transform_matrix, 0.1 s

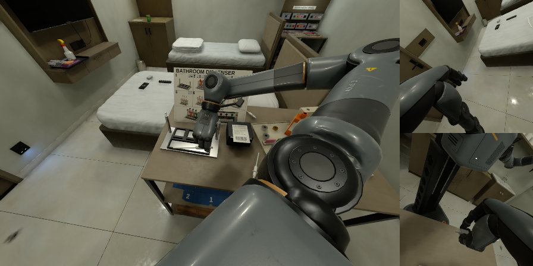R 331 -251 158, -4 3 -100, -46 89 5, 0, tips 16 33 123, 24 56 125, 6 45 64, -14 43 56. L 463 393 363, 0 0 -100, -100 0 0, 96, tips 17 13 122, 29 -106 123, 6 -107 125, -18 -107 121. Base. Head -38 48. Camera 114 -48 564, 53 -41 -74, -62 -79 0
right matrix: -0.888 -0.458 -0.039 0.331 -0.459 0.888 0.031 -0.251 0.021 0.045 -0.999 0.158; gripper: 0.000; thumb: 0.016 0.033 0.123; index: 0.024 0.056 0.125; middle: 0.006 0.045 0.064; ring: -0.014 0.043 0.056
left matrix: 0.000 -1.000 -0.002 0.463 -1.000 0.000 -0.001 0.393 0.001 0.002 -1.000 0.363; gripper: 0.096; thumb: 0.017 0.013 0.122; index: 0.029 -0.106 0.123; middle: 0.006 -0.107 0.125; ring: -0.018 -0.107 0.121
base: 0.000 0.000 0.000
head: -0.662 0.837

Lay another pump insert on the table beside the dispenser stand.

right matrix: -0.888 -0.458 -0.038 0.329 -0.459 0.888 0.031 -0.252 0.020 0.045 -0.999 0.158; thumb: 0.021 0.050 0.118; index: 0.023 0.041 0.119; middle: 0.006 0.044 0.064; ring: -0.013 0.043 0.056
left matrix: 0.000 -1.000 -0.001 0.463 -1.000 0.000 0.000 0.392 0.000 0.001 -1.000 0.364
base: -0.001 0.000 -0.115
